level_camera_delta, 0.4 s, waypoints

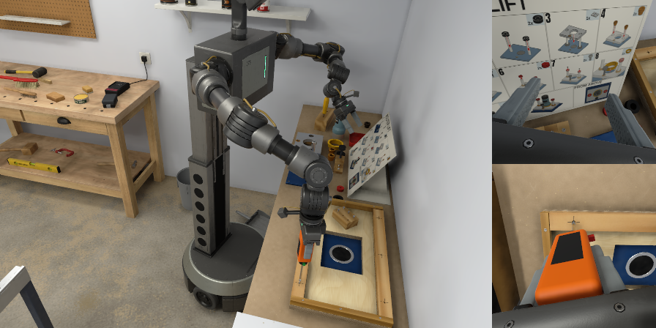R 208 851 782, 1 100 0, 0 0 100, 42. L 531 802 1493, 55 71 -45, -63 0 -77, 80. Base. Camera 1064, 1 56 83, 100 -2 0

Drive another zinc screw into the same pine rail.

R500503500500500500490 L500500500 B500500500
